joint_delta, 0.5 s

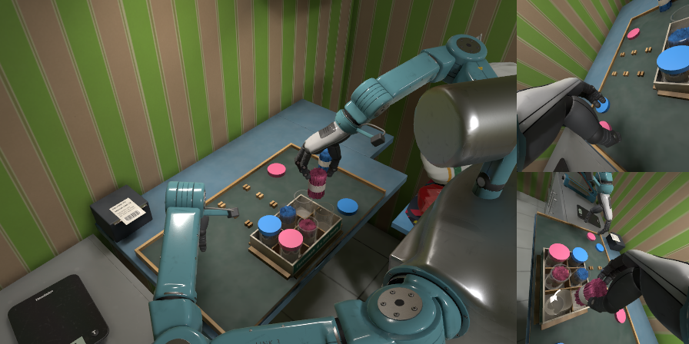R joints 124 43 -102 126 82 -55 44, 443 -74 201, 1 0 -100, 71 71 0, 38, tips 15 19 124, 21 72 125, 4 72 125. L joints 79 50 -61 101 72 -72 12, 560 215 130, -5 3 -100, -83 56 6, 66, tips 15 -7 124, 21 -87 125, 4 -88 126. Torso joints 259. Base. Camera 35 558 824, 53 -55 -64, -73 -68 -2

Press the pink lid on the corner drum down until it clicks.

R506502489574451494586485t502511498i499492498m500497500 L466460506304500599370499t500500500i500500500m500500500 B500500500
